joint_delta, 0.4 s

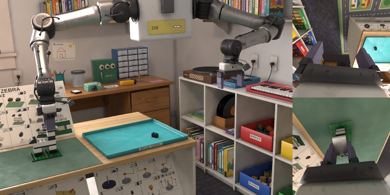R joints -11 85 -39 88 85 -41 84, 265 -632 915, 0 0 -100, 99 13 0, 30. L joints 67 48 -95 121 65 -80 76, 393 191 1039, 0 0 -100, 0 -100 0, 94. Torso joints 536. Base. Camera 1779 -664 1379, -93 29 -24, 31 95 -4

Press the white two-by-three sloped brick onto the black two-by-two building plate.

R500500500500501500499516
